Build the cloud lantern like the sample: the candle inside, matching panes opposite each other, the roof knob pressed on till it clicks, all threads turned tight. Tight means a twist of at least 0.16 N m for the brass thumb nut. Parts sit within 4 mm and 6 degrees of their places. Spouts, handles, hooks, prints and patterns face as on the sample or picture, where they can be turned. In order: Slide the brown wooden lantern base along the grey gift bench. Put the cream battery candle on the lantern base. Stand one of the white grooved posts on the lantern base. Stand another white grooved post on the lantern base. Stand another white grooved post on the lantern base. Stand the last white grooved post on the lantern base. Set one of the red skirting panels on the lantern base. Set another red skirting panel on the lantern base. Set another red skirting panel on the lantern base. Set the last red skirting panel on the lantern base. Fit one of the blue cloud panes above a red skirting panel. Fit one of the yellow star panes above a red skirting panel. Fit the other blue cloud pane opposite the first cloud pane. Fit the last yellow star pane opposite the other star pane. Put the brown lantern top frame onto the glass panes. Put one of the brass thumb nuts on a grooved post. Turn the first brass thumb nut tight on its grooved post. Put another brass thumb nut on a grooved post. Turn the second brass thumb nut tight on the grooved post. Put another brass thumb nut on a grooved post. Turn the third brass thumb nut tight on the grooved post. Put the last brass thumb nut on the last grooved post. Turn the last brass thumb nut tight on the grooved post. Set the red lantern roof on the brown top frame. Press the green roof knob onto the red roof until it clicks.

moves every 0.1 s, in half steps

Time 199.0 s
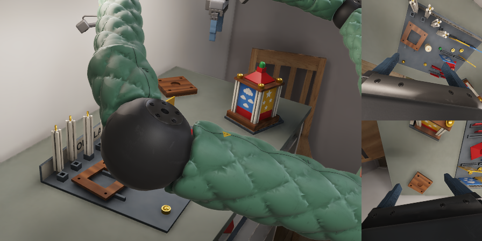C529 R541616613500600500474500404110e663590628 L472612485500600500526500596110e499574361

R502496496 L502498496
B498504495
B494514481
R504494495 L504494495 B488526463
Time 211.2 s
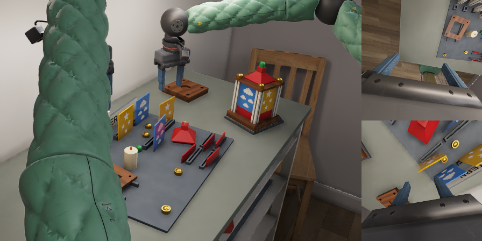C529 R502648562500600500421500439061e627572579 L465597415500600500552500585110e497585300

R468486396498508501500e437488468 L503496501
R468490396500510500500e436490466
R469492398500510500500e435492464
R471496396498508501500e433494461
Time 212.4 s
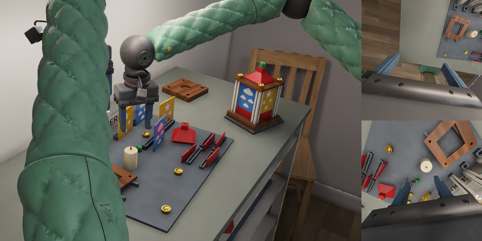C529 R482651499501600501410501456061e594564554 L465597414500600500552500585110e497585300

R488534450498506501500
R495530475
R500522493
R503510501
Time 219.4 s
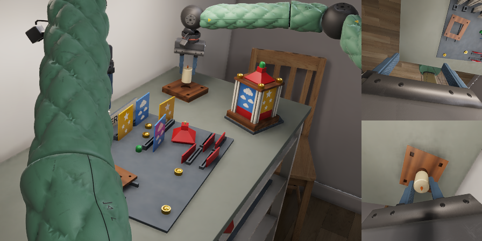C529 R520661627500600500400500509036e641587590 L466597415500600500552500585110e497585300

R502510499
hold
hold
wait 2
R501496497
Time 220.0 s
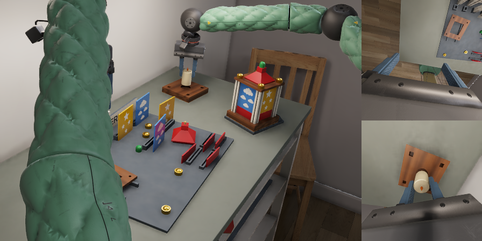C529 R520662627500600500400500509036e641588590 L466597415500600500552500585110e497585300

hold
R501496497
hold
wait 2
R503500498
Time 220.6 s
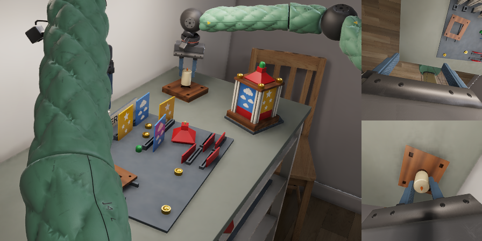C529 R520662627500600500400500509036e641588590 L466597415500600500552500585110e497585300

R503504498
R502506499
R502508499
R501508497
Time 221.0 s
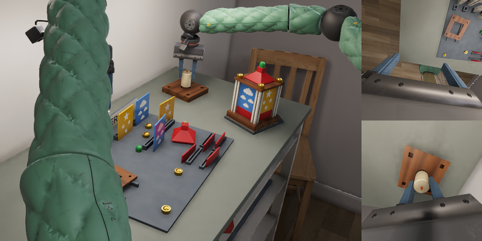C529 R520664627500600500400500509036e641589590 L466597415500600500552500585110e497585300

R503508498
R503508498
R502508499
R501504497
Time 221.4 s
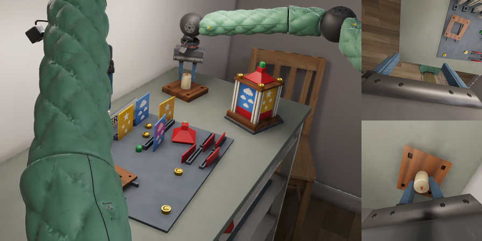C529 R520667627500600500400500509036e641590590 L466597415500600500552500585110e497585300

hold
hold
R502496499500500500519
hold
